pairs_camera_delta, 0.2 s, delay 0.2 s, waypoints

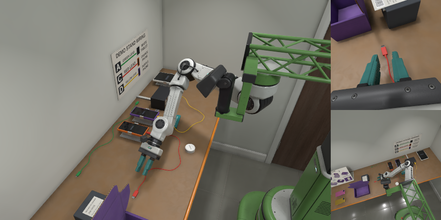R -106 274 1020, -41 89 -19, -85 -31 42, 28. Base. Camera 1740, -1 -79 -61

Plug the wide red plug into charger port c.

position x=-5 y=+31 z=+6 rotation rx=-0.4 ry=-6.7 rz=-4.9 | base forward=+0 left=+0 turn_left=+0.0
